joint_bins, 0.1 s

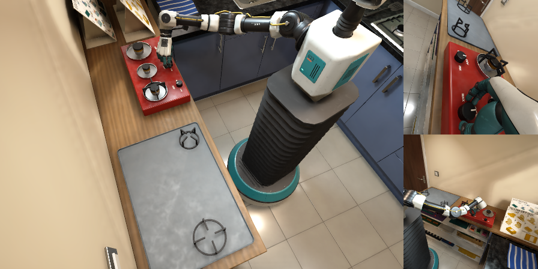R joints 29 60 55 86 -91 -76, 405 -601 999, -1 1 -100, 66 75 0, 39, tips 16 20 124, 24 74 126, 6 74 125, -10 41 65, -22 39 60. Torso joints 442. Base. Camera 786 341 1975, -26 -41 -87, -84 53 0

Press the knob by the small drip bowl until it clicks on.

126 131 131 131 128 130 103 128 128 128 128 128 128 128 128 128 128 128 128 128 128 128 128 128 128 128
